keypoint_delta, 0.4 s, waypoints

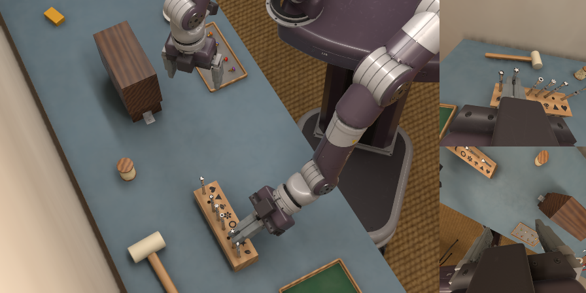R -120 1272 860, 0 100 0, -95 0 31, 94. L -39 1450 558, -79 46 -40, -45 0 89, 6. Camera 1546, -5 88 47, 100 5 0

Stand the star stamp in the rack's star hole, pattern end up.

R500500500500500500500500500 L500511500503501495498501505
